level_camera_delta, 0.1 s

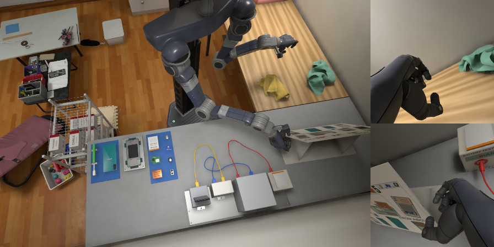R 523 1000 368, 83 44 36, 11 50 -86, 17, tips 17 25 106, 17 69 108, 6 44 74, -10 40 66, -22 39 60. L 616 969 930, 47 86 18, -81 50 -31, 17, tips 17 -25 106, 17 -69 108, 6 -44 74, -10 -40 66, -21 -39 59. Base. Camera 1157, -1 91 41, 100 1 0

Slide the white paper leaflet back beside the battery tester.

R521511510500500500500t500500500m500500500r500500500l500500500 L500500500500500500499t500500500i500500500m500500500r500500500l500500500 B500500500
